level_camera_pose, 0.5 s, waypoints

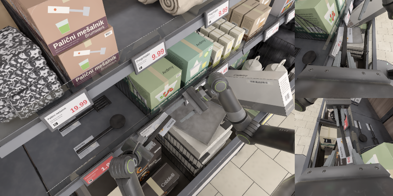R 87 793 473, -73 61 -30, -60 -38 70, 50. L -47 821 361, 36 63 68, 76 22 -61, 17. Camera 2039, -5 81 58, 100 6 0
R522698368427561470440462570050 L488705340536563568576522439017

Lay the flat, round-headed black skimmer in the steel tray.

L502708356541561568561537430000
